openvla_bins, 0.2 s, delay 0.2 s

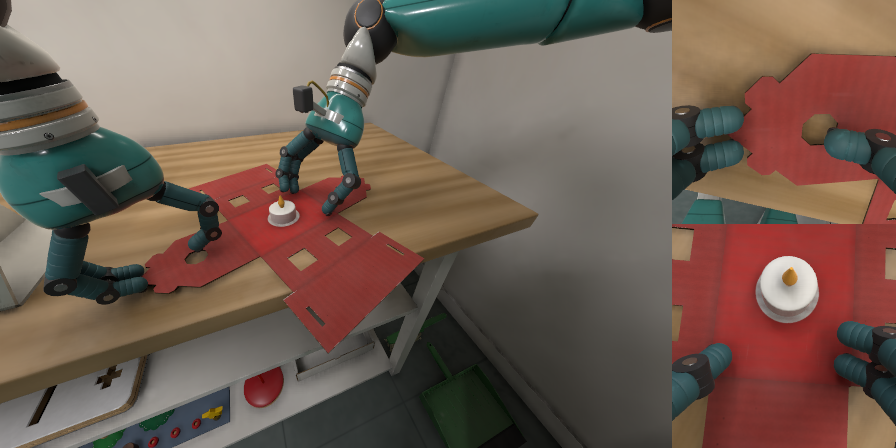R -44 -44 353, -38 89 25, -76 -46 46, 66, tips 0 -43 142, 12 41 143, -12 41 143. L -187 47 256, 8 73 67, 72 -51 47, 47, tips 0 32 129, 12 -31 131, -12 -32 131. Base. Head -32 39. Camera 205, 0 -78 -63

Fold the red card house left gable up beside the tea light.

128 128 128 128 128 128 135 128 128 128 128 128 128 128 128 128 128 128 127 128 129 129 91 128 128 128 128 128 128 128 128 128 128 128 128 128 128
